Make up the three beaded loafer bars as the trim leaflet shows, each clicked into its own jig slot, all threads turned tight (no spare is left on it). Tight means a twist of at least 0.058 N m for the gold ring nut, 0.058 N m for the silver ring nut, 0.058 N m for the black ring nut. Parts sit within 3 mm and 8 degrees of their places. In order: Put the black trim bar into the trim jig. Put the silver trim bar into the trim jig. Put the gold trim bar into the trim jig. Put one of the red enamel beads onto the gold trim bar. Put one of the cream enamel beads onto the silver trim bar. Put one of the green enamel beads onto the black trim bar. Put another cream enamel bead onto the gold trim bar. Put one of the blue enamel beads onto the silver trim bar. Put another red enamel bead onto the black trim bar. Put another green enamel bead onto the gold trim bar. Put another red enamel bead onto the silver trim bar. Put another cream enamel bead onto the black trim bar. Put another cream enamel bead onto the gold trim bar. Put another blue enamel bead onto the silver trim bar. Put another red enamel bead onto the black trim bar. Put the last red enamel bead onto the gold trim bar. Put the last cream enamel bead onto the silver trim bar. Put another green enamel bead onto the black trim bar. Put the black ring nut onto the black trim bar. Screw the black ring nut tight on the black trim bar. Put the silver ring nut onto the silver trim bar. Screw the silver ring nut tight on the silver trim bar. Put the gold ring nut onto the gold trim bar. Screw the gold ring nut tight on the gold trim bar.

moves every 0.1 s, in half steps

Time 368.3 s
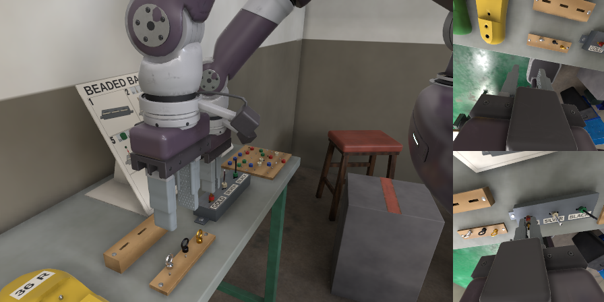C523 R491586389500600500545500589010e542480391 L483562332500600500546500589040e523447323

R503524501
R503510501
hold
hold
hold
R503500501500500500510
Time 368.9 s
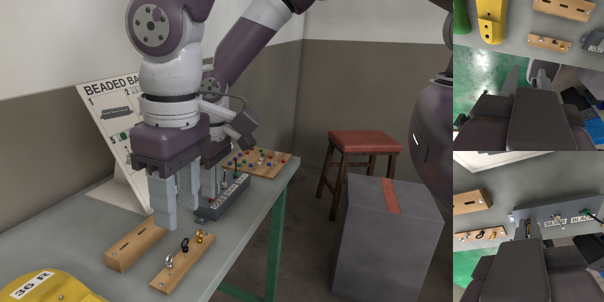C523 R491588389500600500545500589010e541482391 L483562332500600500546500589040e523447323

R503500501500500500508
hold
R502498499
R502490499
R503478501
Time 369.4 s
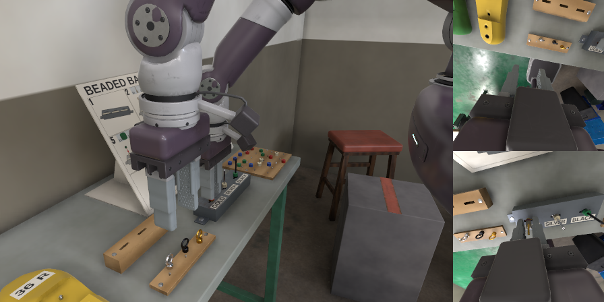C523 R491588389500600500545500589018e541482391 L483562332500600500546500589040e523447323

R504464501
R504452501
R503450510
R508458525
R511474547
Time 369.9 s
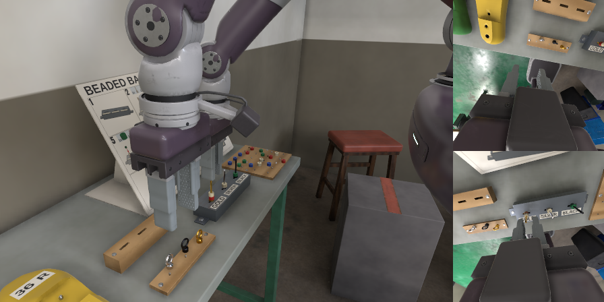C523 R492577391500600500545500589018e544473392 L483562332500600500546500589040e523447323

R517488572
R520496590
R523498598
R525498603
R525500603
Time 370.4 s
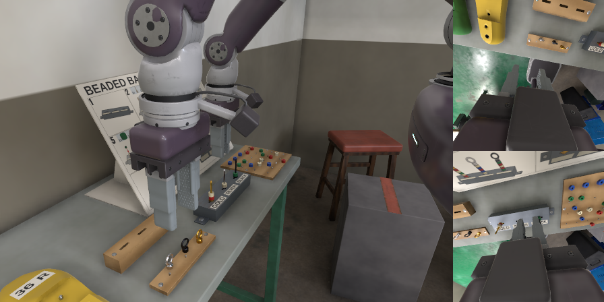C523 R496576415500600499545501589018e547471406 L483562332500600500546500589040e523447322

R524508602
R521518600
R520534588
R517552568
R510556545
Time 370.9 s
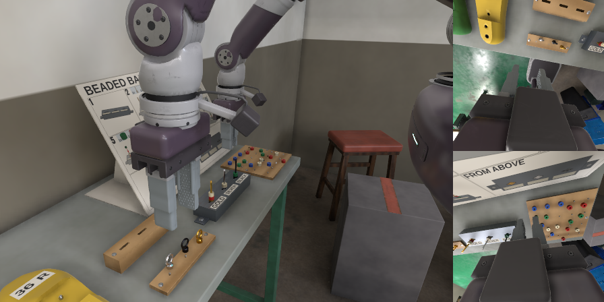C523 R501583440500600499545501589018e548477421 L483562332500600500546500589040e523447322

R505548522
R502534506
R502518499
R501508497
hold
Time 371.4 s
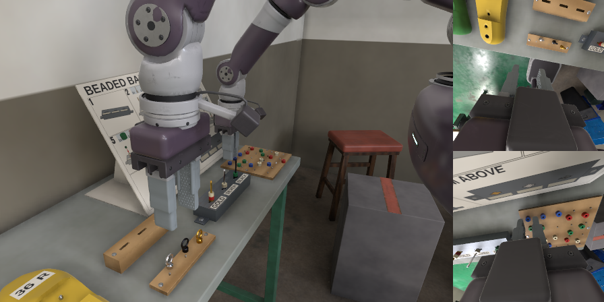C523 R502592442500600500545500589018e547484423 L483562332500600500546500589040e523447322

hold
hold
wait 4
R502512499
R500524500
R500520500
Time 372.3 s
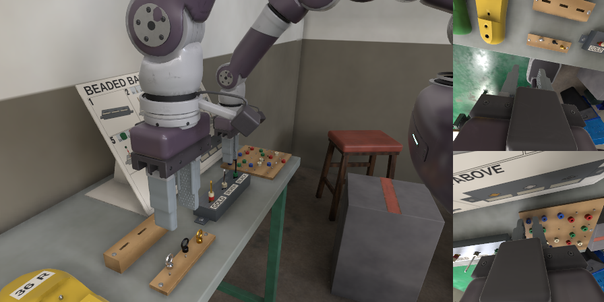C523 R502595442500600500545500589018e546487423 L483562332500600500546500589040e523447322

R502510499
hold
hold
R502498499
hold
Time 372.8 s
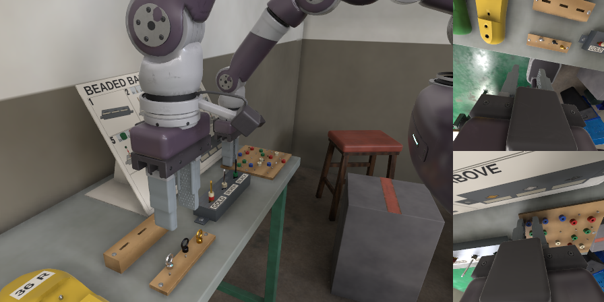C523 R502596442500600500545500589018e546488423 L483562332500600500546500589040e523447322

R502498499500500500482
R502498499
hold
hold
R502496499
R502486499
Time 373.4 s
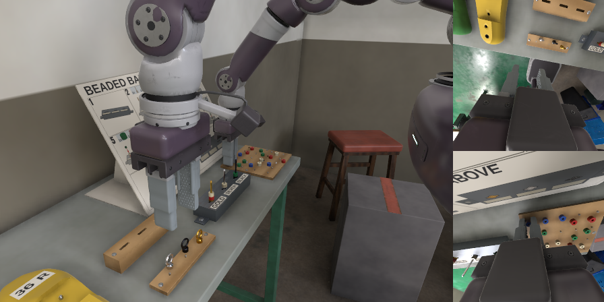C523 R502596442500600500545500589011e546488423 L483562332500600500546500589040e523447322

R502472499
R501458497
R502448493
R502434479
R498428461
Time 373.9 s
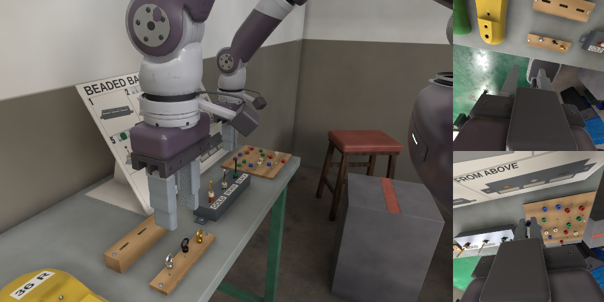C523 R501582439499600500545500589011e548478421 L483562332500600500546500589040e523447322

R496440434
R495460413
R494478401
R493494397
R492502404498500501500
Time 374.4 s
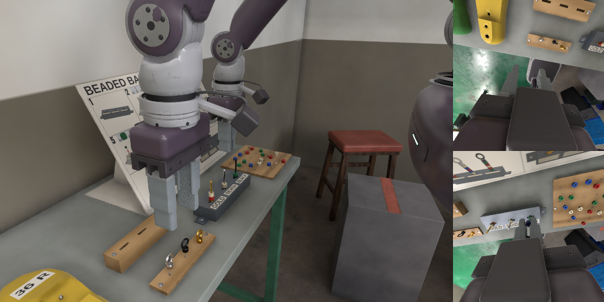C523 R499575415500600501545499589011e549468407 L483562332500600500546500589040e523447323

R494504416
R495506432
R498510454
R500510479
R502508493
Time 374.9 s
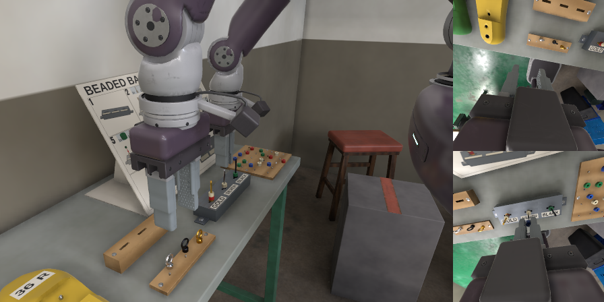C523 R498577402500600500545500589011e547469399 L483562332500600500546500589040e523447323

hold
hold
hold
R503502501
R503506501
R503506501
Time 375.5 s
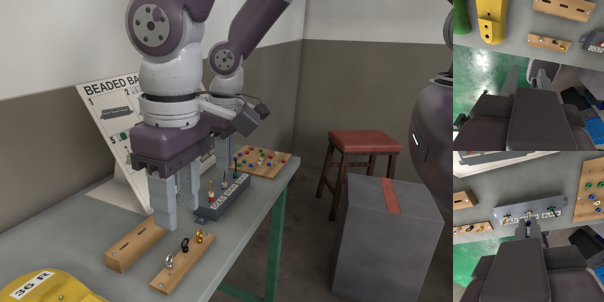C523 R498578402500600500545500589011e547470399 L483562332500600500546500589040e523447322

R503506501
R502506499
R502506499
R503506501
R503504501
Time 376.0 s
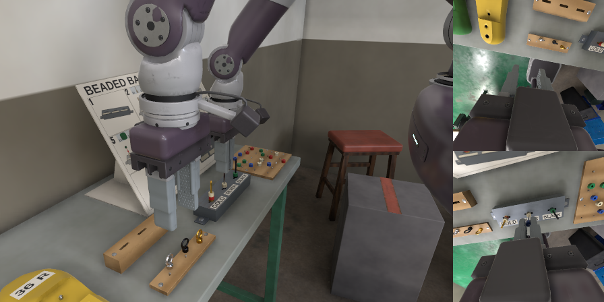C523 R498580402500600500545500589011e546472399 L483562332500600500546500589040e523447322

R502504499
R502504499
hold
hold
hold
R503508501
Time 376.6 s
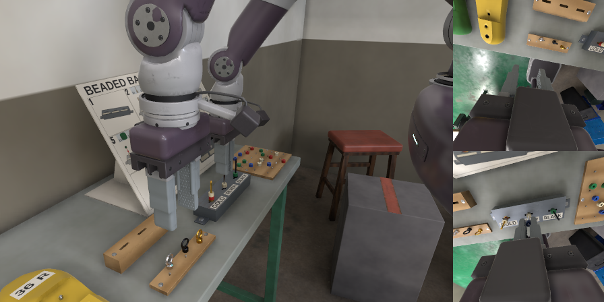C523 R498581402500600500545500589011e546473399 L483562332500600500546500589040e523447322

R503518501
R503528501
R502532499
R502524499
R502510499
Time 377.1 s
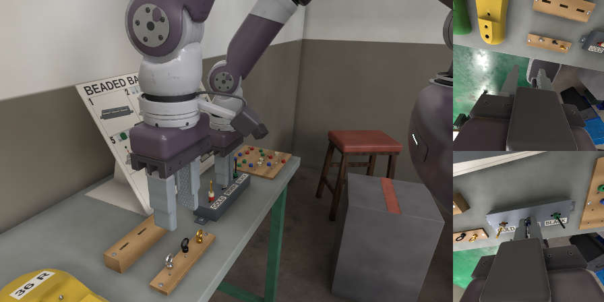C523 R498588402500600500545500589011e544478399 L483562332500600500546500589040e523447322

hold
hold
hold
R503502501500500500510
R503502501500500500507
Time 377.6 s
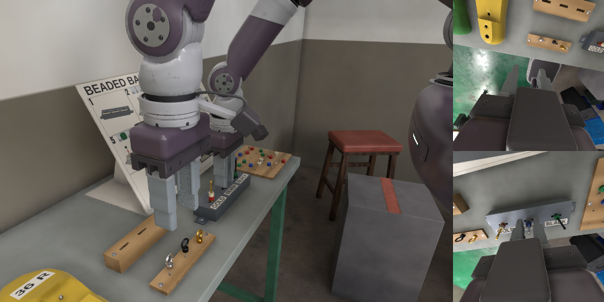C523 R498589402500600500545500589020e544478399 L483562332500600500546500589040e523447323

hold
hold
R504490499
R504476499
R503462501
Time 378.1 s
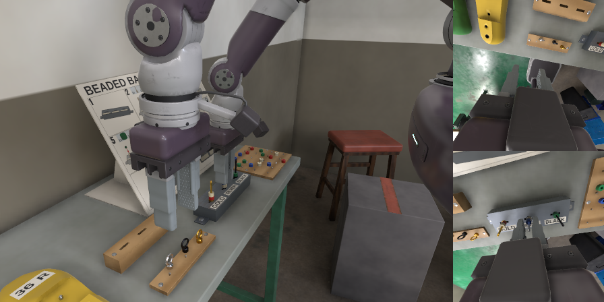C523 R498586401500600500545500589018e544476399 L483562332500600500546500589040e523447322

R503450501
R508450506
R517460515
R531474532
R547488550
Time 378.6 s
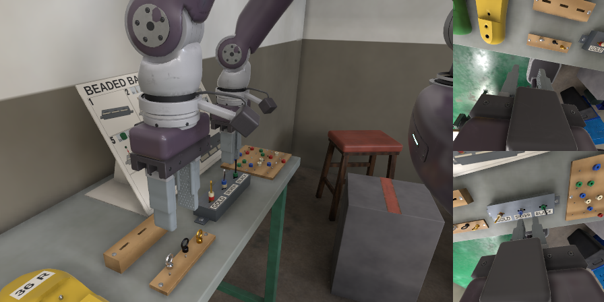C523 R503576407499600500545500589018e549467401 L483562332500600500546500589040e523447323

R561496560
R565498567
R569500571
R571502572
R569504571
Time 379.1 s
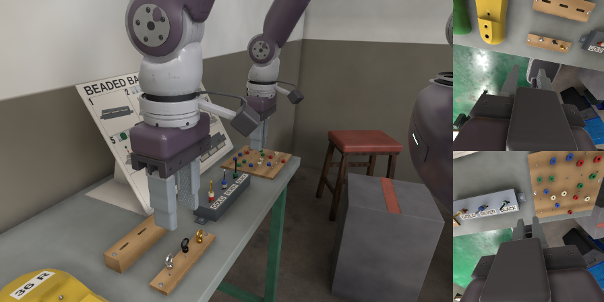C523 R521576425499600499545501589018e557461412 L483562332500600500546500589040e523447322

R569508571
R569516571
R568524569
R559534561
R547546550
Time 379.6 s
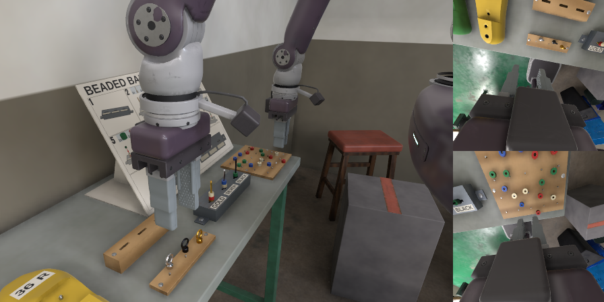C523 R537583443499600499545501589018e564462425 L483562332500600500546500589040e523447322

R534548533
R517542515
R506530506
R503516501
hold
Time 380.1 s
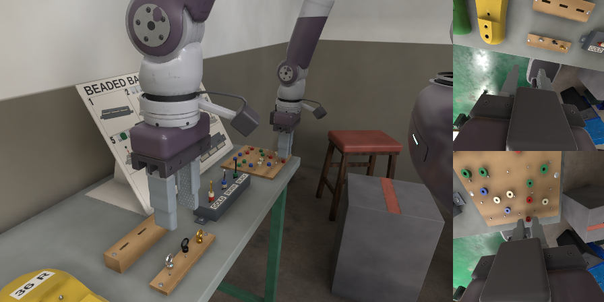C523 R540592446500600500545500589018e563470431 L483562332500600500546500589040e523447323

R502500499
hold
hold
R500512500
R499524498
R501520497
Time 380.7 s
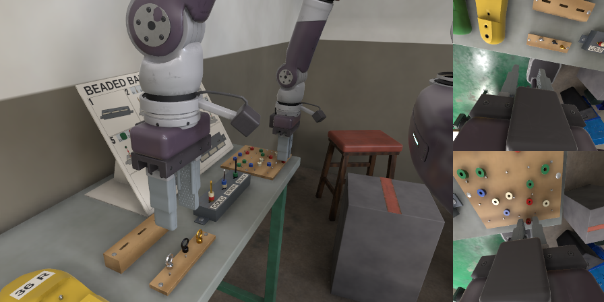C523 R540594446500600500545500589018e562472431 L483562332500600500546500589040e523447323

R502510499
R502504499
hold
hold
R502498499500500500482
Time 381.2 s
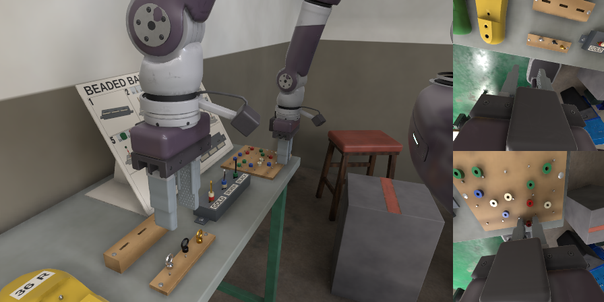C523 R540596446500600500545500589018e562474431 L483562332500600500546500589040e523447322

hold
hold
hold
R500496500
R500486500
R502474499
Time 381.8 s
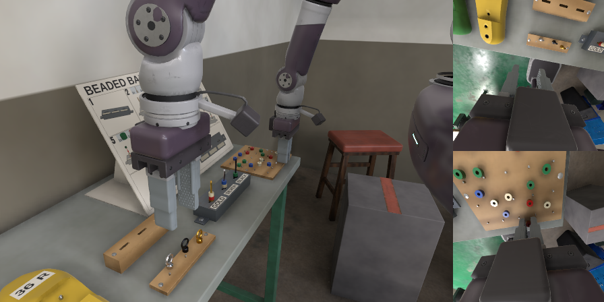C523 R540595446500600500545500589011e562473431 L483562332500600500546500589040e523447323

R501462496
R496452493
R484444484
R470440472
R455444458
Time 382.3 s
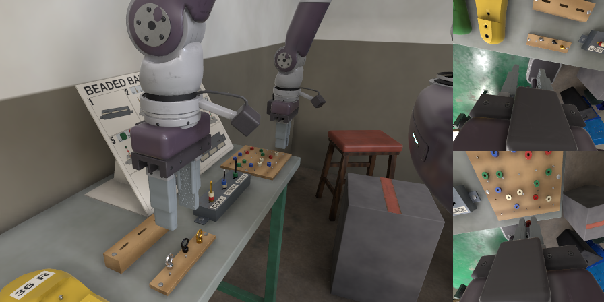C523 R536582443500600500545500589011e564462425 L483562332500600500545500589040e523447323

R444456449
R433470442
R430480438
R432488438
R433494440
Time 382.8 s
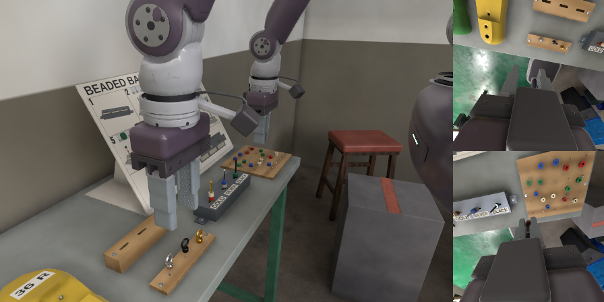C523 R519574428500600501545499589011e558460414 L483562332500600500546500589040e523447323

R435500441
R443504447
R458510461
R473514475
R488510489
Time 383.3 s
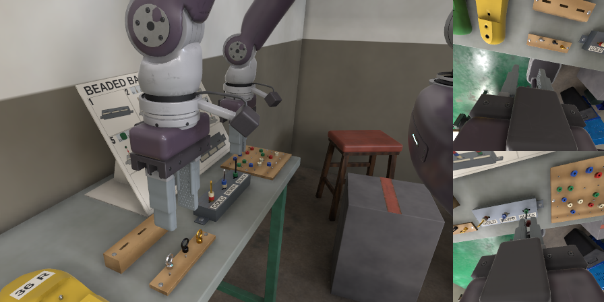C523 R506576415501600500545500589011e551466407 L483562332500600500546500589040e523447323

R497506497
hold
hold
hold
R504504499
R504510499
